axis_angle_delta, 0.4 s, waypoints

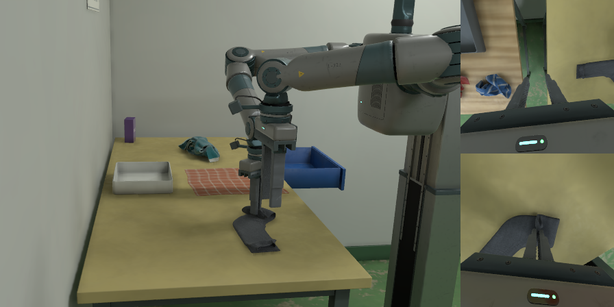R 490 34 160, 0 0 -100, -76 -65 0, 5. L 563 484 358, 0 0 -100, 10 -100 0, 44. Base. Camera 828 1478 708, -17 -96 -24, -99 16 4

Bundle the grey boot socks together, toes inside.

right position: 0.0 0.0 2.0; rotation: -0.21 -0.98 -0.01 0.6; gripper: 6.0
left position: 0.0 0.0 0.0
base: 0.0 0.0 0.0
